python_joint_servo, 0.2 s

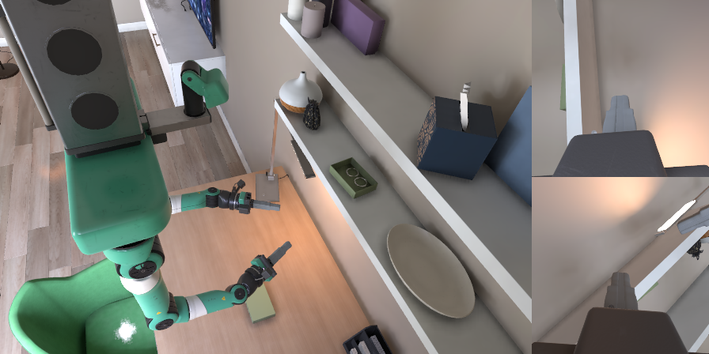R joints -3 -6 84 -60 26 -83, 446 -86 499, 90 42 3, -35 70 63, 0. L joints 0 1 80 -75 34 -20, 474 70 512, 84 -53 2, 4 2 -100, 0. Torso joints 632. Base. Camera 57 -735 1624, 28 63 -73, 93 -38 4
right.servo_j([-0.044, -0.099, 1.463, -1.055, 0.458, -1.442])
right.gripper.move(0.000)
left.servo_j([0.001, 0.025, 1.398, -1.306, 0.588, -0.344])
left.gripper.move(0.000)
torso.move(0.632)
base.move(0.000, 0.000, 0.000)

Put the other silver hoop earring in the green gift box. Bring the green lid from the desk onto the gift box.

right.servo_j([-0.002, -0.126, 1.400, -1.203, 0.470, -1.512])
right.gripper.move(0.002)
left.servo_j([0.023, 0.006, 1.335, -1.488, 0.638, -0.351])
left.gripper.move(0.003)
